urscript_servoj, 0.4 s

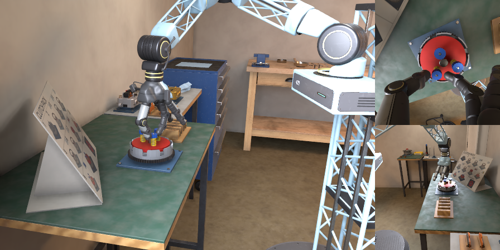R joints 41 65 64 108 109 -59 7, 693 39 965, 0 -1 -100, -65 -76 0, 31, tips 0 -29 175, 30 123 158, 0 26 178, -30 125 157. Torso joints 630. Base. Camera 664 1191 1353, -7 -95 -30, -100 6 3
servoj([0.7104, 1.1264, 1.1105, 1.8880, 1.9014, -1.0330, 0.1192])
rq_move(202)
set_thumb([0.000, -0.029, 0.175])
set_index([0.030, 0.123, 0.158])
set_middle([0.000, 0.026, 0.178])
set_ring([-0.030, 0.125, 0.157])
set_torso([0.630])
set_base([0.000, 0.000, 0.0000])

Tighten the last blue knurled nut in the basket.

servoj([0.7121, 1.1247, 1.1092, 1.8909, 1.9013, -1.0306, 0.1285])
rq_move(222)
set_thumb([0.000, -0.025, 0.175])
set_index([0.030, 0.125, 0.157])
set_middle([0.000, 0.019, 0.178])
set_ring([-0.030, 0.124, 0.158])
set_base([0.000, 0.000, 0.0003])
